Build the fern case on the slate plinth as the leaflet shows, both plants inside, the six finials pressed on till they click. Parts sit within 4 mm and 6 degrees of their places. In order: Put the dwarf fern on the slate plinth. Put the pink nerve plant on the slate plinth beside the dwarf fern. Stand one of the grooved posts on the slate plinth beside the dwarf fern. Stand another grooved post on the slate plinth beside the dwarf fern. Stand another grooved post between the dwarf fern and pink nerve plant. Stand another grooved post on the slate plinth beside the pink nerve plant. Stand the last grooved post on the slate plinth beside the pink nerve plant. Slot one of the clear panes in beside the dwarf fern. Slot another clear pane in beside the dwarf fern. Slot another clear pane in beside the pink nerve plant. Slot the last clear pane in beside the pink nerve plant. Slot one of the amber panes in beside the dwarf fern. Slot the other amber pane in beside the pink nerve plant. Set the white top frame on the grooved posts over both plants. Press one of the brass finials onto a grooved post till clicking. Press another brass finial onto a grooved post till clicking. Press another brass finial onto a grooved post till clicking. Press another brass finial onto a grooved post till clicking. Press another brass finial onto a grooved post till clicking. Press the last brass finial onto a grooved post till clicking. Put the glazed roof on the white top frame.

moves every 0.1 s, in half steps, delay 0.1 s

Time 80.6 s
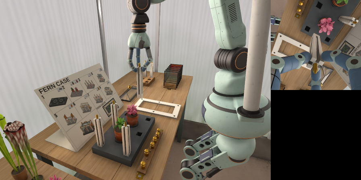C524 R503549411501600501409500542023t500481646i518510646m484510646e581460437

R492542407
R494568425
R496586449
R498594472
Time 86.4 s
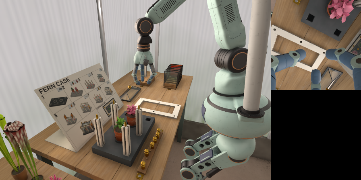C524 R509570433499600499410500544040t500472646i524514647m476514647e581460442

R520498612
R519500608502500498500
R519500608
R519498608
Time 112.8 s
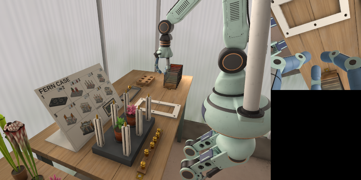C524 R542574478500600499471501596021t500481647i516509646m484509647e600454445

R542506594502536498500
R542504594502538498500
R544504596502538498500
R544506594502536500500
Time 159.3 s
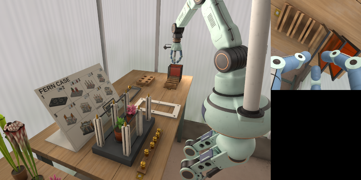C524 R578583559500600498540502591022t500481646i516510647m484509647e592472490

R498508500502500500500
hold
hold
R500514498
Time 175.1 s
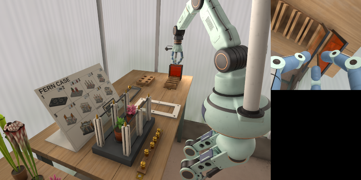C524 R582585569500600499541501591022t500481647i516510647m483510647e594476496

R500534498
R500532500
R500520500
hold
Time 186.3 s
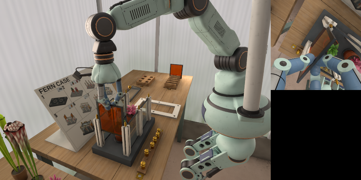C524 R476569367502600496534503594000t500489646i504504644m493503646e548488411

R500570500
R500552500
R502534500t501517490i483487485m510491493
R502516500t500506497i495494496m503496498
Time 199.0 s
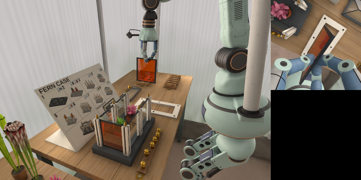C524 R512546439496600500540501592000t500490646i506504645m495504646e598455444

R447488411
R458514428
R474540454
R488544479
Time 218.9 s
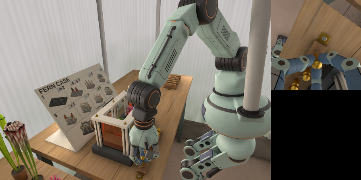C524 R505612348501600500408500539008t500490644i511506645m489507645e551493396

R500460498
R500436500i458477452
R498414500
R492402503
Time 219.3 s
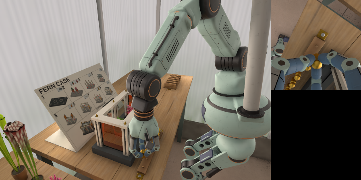C524 R505601348500600500408500539008t500490644i511507645m489507645e554489398

R483400509
R468408517
R454418526
R439430535
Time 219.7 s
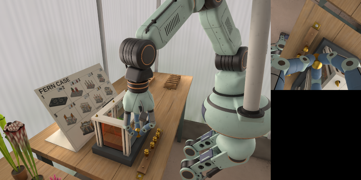C524 R499580351500600500408500539008t500490644i511507645m489507645e558482403

R428444542
R422460545502500500500
R416468547
R416472547502500502500
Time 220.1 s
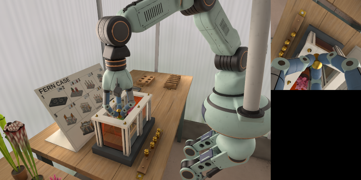C524 R483568360501600500408501539008t500490644i511507645m489507645e553484407

R417476549
R424492546
R434510538
R460526523
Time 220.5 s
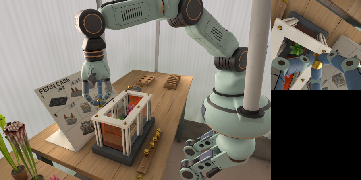C524 R465565369500600501408500539008t500490644i511507645m489507645e544494408

R487532507
R500522500
hold
Rt500533473i458477452m541474451
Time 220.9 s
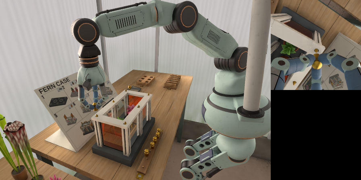C524 R462570371500600501408500539008t500490644i511507645m489507645e540500409

hold
R500502500
R502510500502500502500
R502520500502500504500
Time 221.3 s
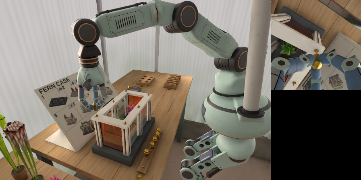C524 R462571371499600501408499539008t500490644i510507645m489507645e540500409

R502522498
R500522500
R500522500
R500524500
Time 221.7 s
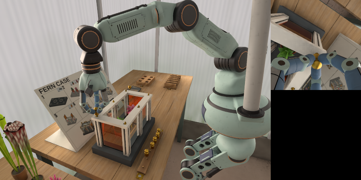C524 R462575371498600501408497539008t500490644i510507645m489507645e541499409

R500524500
R500526500
R500528500
Rt500534472i460476454m541476454
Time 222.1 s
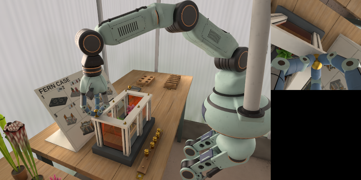C524 R462577371497600501408497539008t500490644i510507644m489507644e540500409

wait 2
R500516500
R500508500
R498500500
R498494500
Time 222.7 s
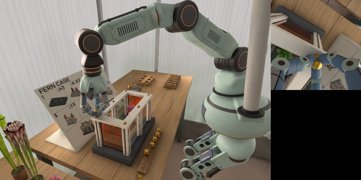C524 R462577371498600501408497539008t500490644i510507644m489507645e540500409

R500492500
hold
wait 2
R500500500
R500502500t500527480i466480468m535479468
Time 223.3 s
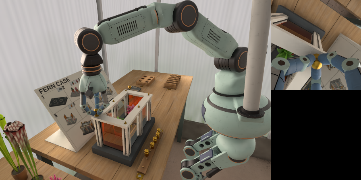C524 R462577371498600501408498539008t500490644i510507644m489507645e540499409

Rt500510495i486492492m514492492
Rt500499500i501500500m499500500
Rt500498500i502502500m498502500
Rt500496499i503502499m497502499
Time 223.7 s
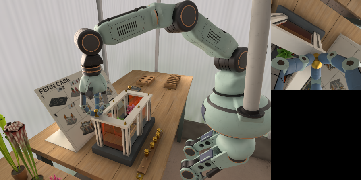C524 R462577371498600501408497539011t500488645i512507645m487508645e540500409

Rt500493500i505503500m495503500
Rt500491501i506503501m494503501
Rt500494502i504502502m496501502
Ri502501501
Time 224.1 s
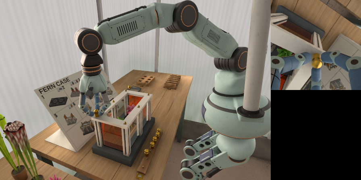C524 R462577371498600501408497539024t500481645i517510645m483511645e540499409

hold
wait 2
R500484500
R504466498
R527456494
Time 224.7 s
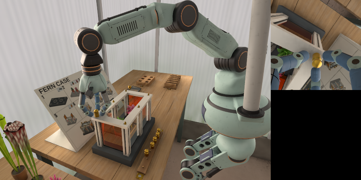C524 R462575371498600501408498539028t500478646i519511646m481511647e541499409

R551458488
R576476482
R592500480500500498500
R598512478498500496500
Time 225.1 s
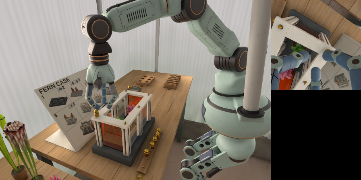C524 R472568369497600501408497539028t500478646i519511646m481511647e548488410

R594516478
R592524480
R588536482
R576554482498500496500
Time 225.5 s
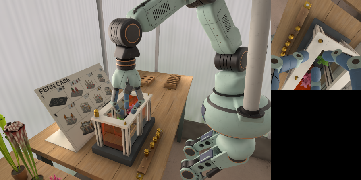C524 R494572365499600501408498539028t500478646i519511646m481511647e559476412

R562572485
R541588492
R524594496
R510598499
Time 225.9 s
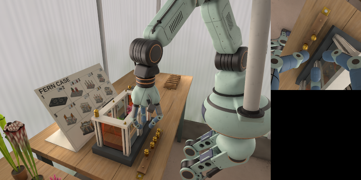C524 R507587362500600501408500539028t500478646i519511646m481511647e561476410

R502590500
R500570500
R500548500
R500522500
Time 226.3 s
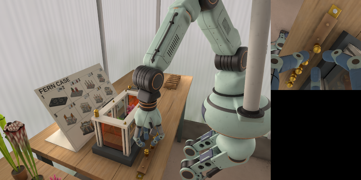C524 R509606362501600501408500539028t500478646i519511646m481511647e555483405

hold
hold
hold
hold
R500516500
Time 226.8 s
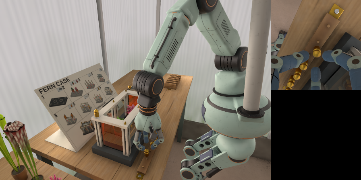C524 R509609362500600500408500539028t500478646i519511646m481511647e554485404

R498532500
R498538500
R500534500
R502522500
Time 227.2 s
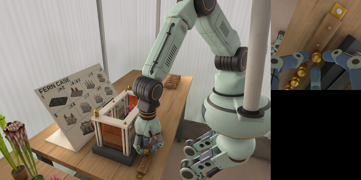C524 R509614362501600500408500539028t500478646i519511646m481511647e552488403

R500508500
hold
Rt500504500i496498500m505498499
hold
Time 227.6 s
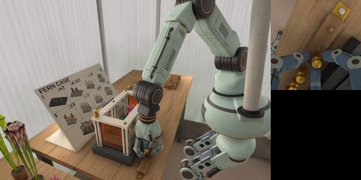C524 R509617362501600500408500539028t500478646i519511646m481511647e551490402

Rt500504500i496498500m505498500
Rt500504500i496497500m504498500
Rt500504500i496497500m504498500
Rt500504500i496497500m504497500
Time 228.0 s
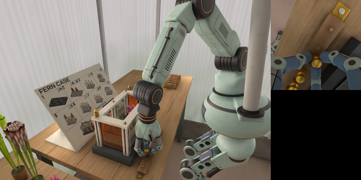C524 R509617362500600500408500539017t500484646i514508647m486508647e551490402

Rt500505500i499500500m500499500
Rt500507496i489494494m510494494
Rt500523486i471483477m529483477
Rt500534473i459476456m541476456
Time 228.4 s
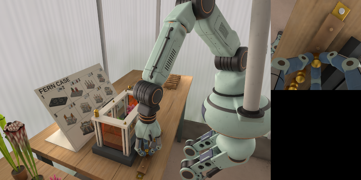C524 R509617362500600500408500539012t500487646i512507646m488507646e551490402

R500498500t500536469i458475450m543476450
R500490500i458476452
R500482500t500534471
R500478500t500534472m542475452
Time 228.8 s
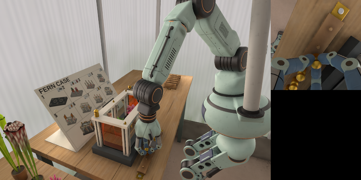C524 R509615362500600500408500539008t500490644i510507645m489507645e551489402

R500478500t500533473
R500486500
hold
hold
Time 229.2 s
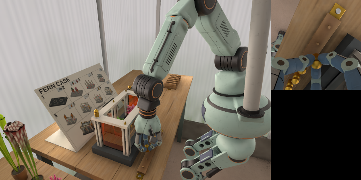C524 R509612362500600500408500539008t500490644i510507645m489507645e553487403

hold
R500484500
R500462500
R498436500500498500500
R494414499
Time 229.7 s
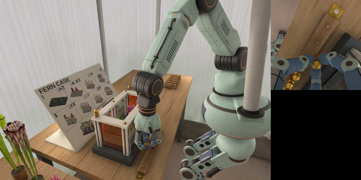C524 R509608362500600500408500539008t500489644i510507645m489507645e554485405

R488404497500494500500
R480402496500488500500
R468404495502482500500
R458408494502478500500
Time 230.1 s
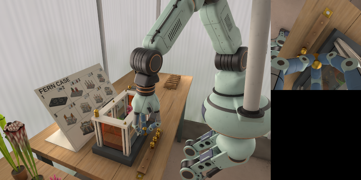C524 R506588361500600500406500534008t500489644i510507645m489507645e560477409

R450410494502476500500i458476452m543476451
R448422496502474500500
R450452494502474502500
R454484494502476502500
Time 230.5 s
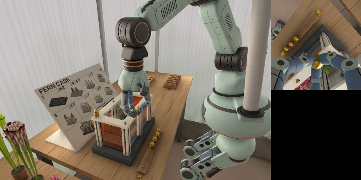C524 R495567360499600501401499514008t500490644i510507645m489507645e559477410

R472514498500486500500
R490530499500496500500
R500522500
R502508500500500502500
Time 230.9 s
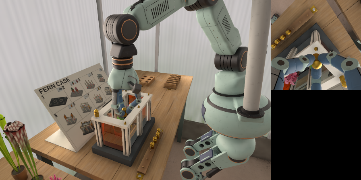C524 R490569359499600501400499505008t500490644i510507645m489507645e557480408

R500500500
hold
R500502500
R500510500
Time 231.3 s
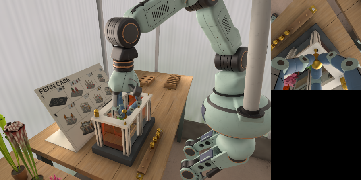C524 R490570359498600501400498505008t500490644i510507645m489507645e557480408

R500520502500500502500
R500524502
R500522500500500502500
R500522500
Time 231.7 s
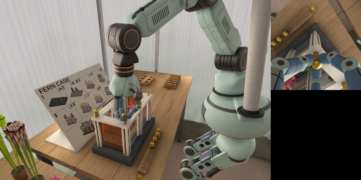C524 R490574359497600501400497505008t500490644i510507645m489507645e556481408

R500524500
R500524500
R502526500t500532474
R500528500t500534472m542475452
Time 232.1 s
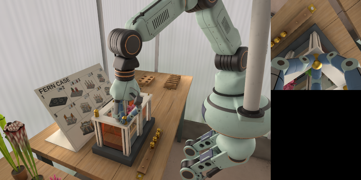C524 R490577360496600501400496506008t500490644i510507645m489507645e556482408

hold
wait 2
R500518500
R500508500
R500500500
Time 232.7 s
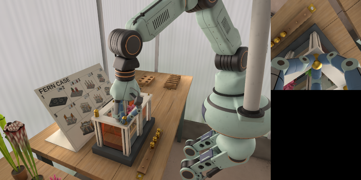C524 R490577360496600501400496505008t500490644i510507645m489507645e556482408

R500494500
R500492500
hold
hold
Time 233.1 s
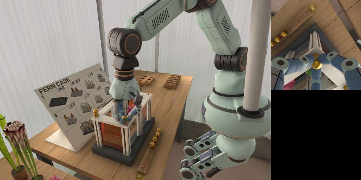C524 R489577360497600501400497505008t500490644i510507645m489507645e556481408

hold
R500500500
R502502500t500527480i465479467m536479467
Rt500510495i486492492m514491492
R500500500t500499500i500501500m499500500
Rt500498500i502502500m498502500
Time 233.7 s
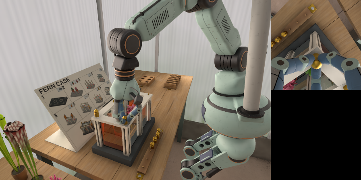C524 R490577360497600501400497505010t500488645i511507646m488507646e556481408

Rt500496499i503502499m497502499
Rt500493500i506503500m495503500
Rt500492501i507503500m494503500
Rt500495502i505502501m496502501
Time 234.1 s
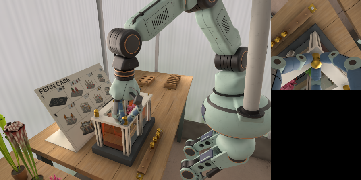C524 R490577360497600501400497505018t500484644i514509645m485509645e556481408

Ri502501501
hold
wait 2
R500482498
R504462500t500499500
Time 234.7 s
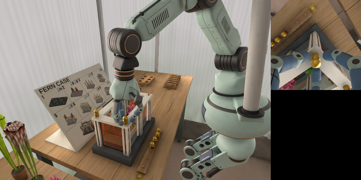C524 R490577360497600501400497505028t500479646i519511646m481511646e556481408

R525456512
R550462524500500498500
R569496532498500496500
R579534535498500496500
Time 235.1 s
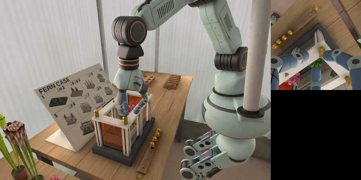C524 R495569362497600501400497505029t500478646i519511646m481511646e561475411

R575560535500500496500
R568572530500500496500
R550588522
R529596513500500498500
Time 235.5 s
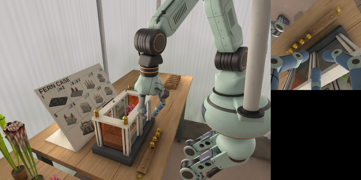C524 R511580370500600500400500505029t500478646i519511646m481511646e567469416

R513602507
R504600502
R500576500
R500554500
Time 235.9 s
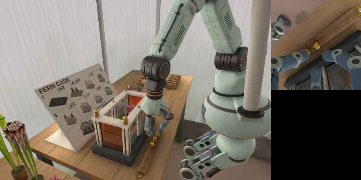C524 R515601372501600501400501506029t500478646i519511646m481511646e560476412

R500526500
hold
hold
R500514500
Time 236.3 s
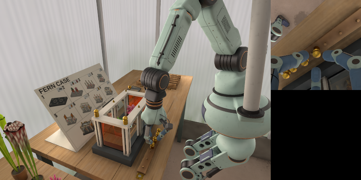C524 R515609372501600501400501506029t500478646i519511646m481511646e557480410

R500532500498500500500
R500538500
R500534502
R500520502
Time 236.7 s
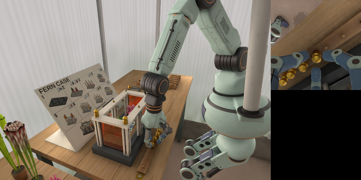C524 R515614372501600500400501506029t500478646i519511646m481511646e554483408

R500506500
hold
Rt500504500i496498500m504498500
hold
Rt500504500i496498500m504497500
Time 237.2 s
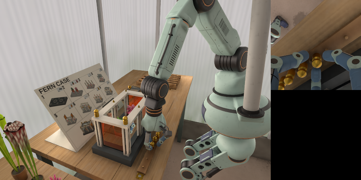C524 R515617372501600500400501506027t500478646i519511647m481511646e553484408

Rt500504500i496497500m504497500
Rt500504500i496497500m504497500
Rt500504500i496497500m504498500
Rt500504500i495498500m505498500
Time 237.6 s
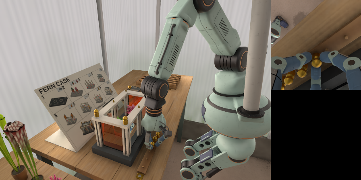C524 R515617372501600500400501506016t500484646i514508647m486508647e553484408

Rt500501500i498499499m502499499
Rt500516491i478488485m521488485
Rt500529479i463479465m536479466
R500498500t500537470i457476451m543476452
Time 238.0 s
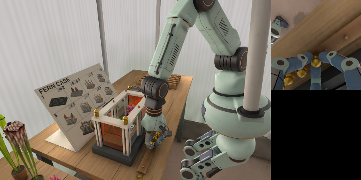C524 R515617372501600500400501506012t500486646i512506647m488507646e553484408

R500490500t500536470i457476451m542476451
R500482500t500535471
R500478500
R500478500t500534472
